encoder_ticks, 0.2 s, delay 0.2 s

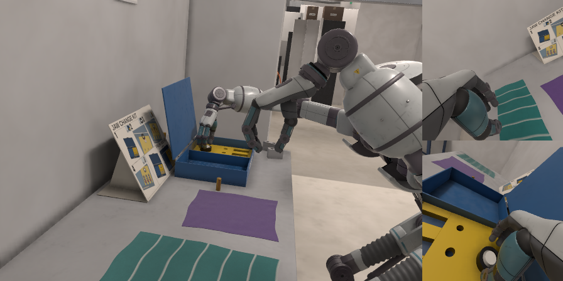R joints 121 68 -81 84 118 -69 -53, 778 -436 65, 2 4 -100, 43 90 4, 63, tips 22 16 153, 33 100 155, 9 100 154. L joints 122 77 -44 103 83 -98 21, 643 526 357, 0 0 -100, -100 0 0, 29, tips 22 -33 154, 34 -82 155, 9 -82 155. Torso joints 293. Base. Camera 795 1386 598, -2 -96 -27, -100 0 8
3426,2820,1125,3001,3395,1260,1442,63,22,16,153,33,100,155,9,100,154,3438,2928,1552,3215,2997,930,2290,29,22,-33,154,34,-82,155,9,-82,155,293,0,0,2048

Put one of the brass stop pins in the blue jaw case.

3464,2830,1112,3133,3297,1345,1689,63,22,16,153,33,100,155,9,99,154,3438,2928,1552,3215,2997,930,2290,28,22,-33,154,34,-82,155,9,-82,155,293,0,0,2048
